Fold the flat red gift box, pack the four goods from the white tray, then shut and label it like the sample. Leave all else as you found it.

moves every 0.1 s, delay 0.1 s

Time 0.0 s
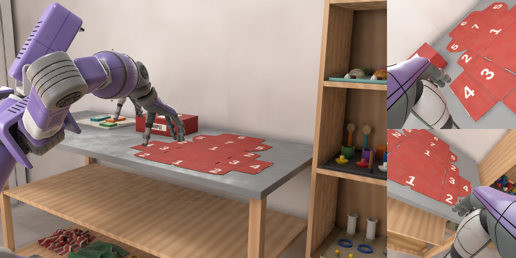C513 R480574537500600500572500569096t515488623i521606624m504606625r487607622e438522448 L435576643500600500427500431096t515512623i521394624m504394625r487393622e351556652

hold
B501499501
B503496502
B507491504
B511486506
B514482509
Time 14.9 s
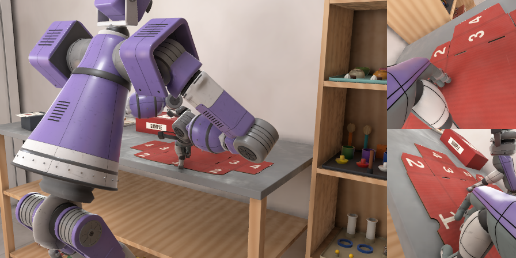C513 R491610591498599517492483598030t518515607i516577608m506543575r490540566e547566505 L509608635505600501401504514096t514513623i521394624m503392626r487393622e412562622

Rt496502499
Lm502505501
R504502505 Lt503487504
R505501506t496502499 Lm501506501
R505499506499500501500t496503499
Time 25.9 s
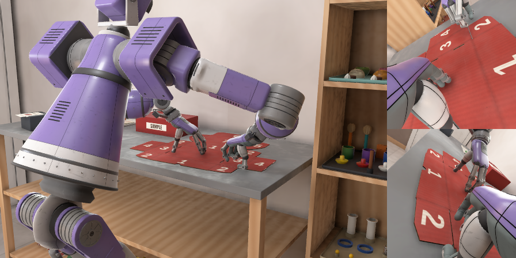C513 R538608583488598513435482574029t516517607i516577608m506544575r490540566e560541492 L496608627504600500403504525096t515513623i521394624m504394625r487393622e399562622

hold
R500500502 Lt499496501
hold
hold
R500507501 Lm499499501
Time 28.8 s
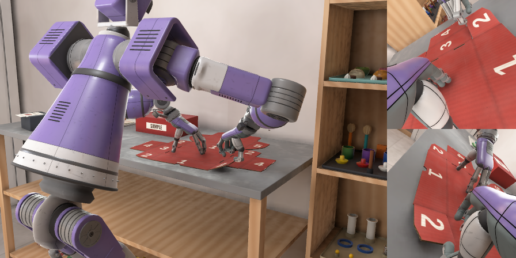C513 R536605584496599509433491574026t517520606i516577608m506544575r490540566e561538494 L496607627504600501403504525096t515513623i521394624m505393625r487393622e399562622

R482504512507500509500 Lm499498500
R480484511506500507500
R481470507506500506500e502491495 Lt501488503m498498500
R475469508504500504500 L499516499
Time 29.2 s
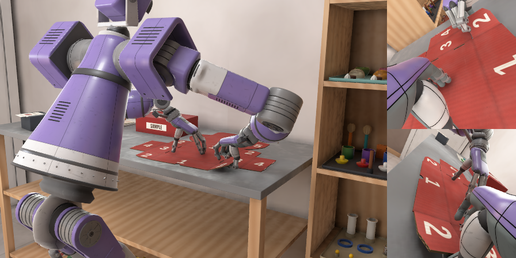C513 R529607587482596521437473572029t516517607i516577608m506544575r490540566e559543493 L496607627504600500403504525096t515513623i521394624m505393625r487393622e399562622

R468475513 Lt501487503m498499501
R462488517499499499500 Lt501487503
R461500518497498497500 Lt501488503
R464513517495497497500
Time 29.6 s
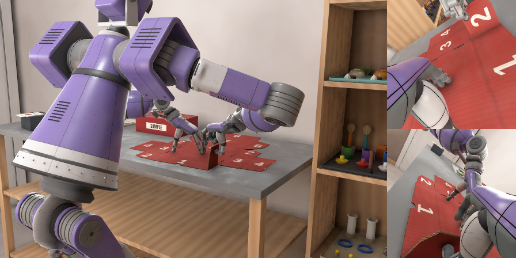C513 R515596592479595523437469571029t516516607i516577608m506544575r490540566e560541496 L496607627504600500403504525096t515513622i521394624m504393625r487393622e399562622

R470522515495498497500 Lt501489503
R478527511496498497500e495514525 Lt501490502
R486526508498498498500 Lt501491502
R493517504
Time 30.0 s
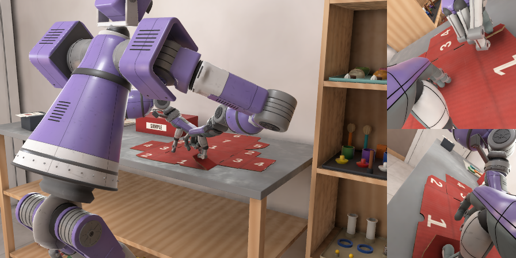C513 R502604597484597516433477570029t516517607i516577608m506544575r490540566e559547509 L496607627504600500403504525096t515514622i521394624m504393625r487393622e399562622

R499507501 Lt501492502
Lt501493501m499499500
Lt501494501
Rt500499501
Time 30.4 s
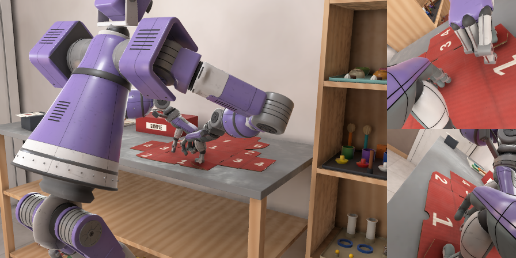C513 R500607598485598516432478570028t516517606i516577608m506544575r490540566e558548511 L496607627504600500403504525096t515514622i521394624m504393625r487393622e399562622

Rt500498501
hold
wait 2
R511487491506496499500t501501500i500498500
R522471481512493497500t501506500i500495500
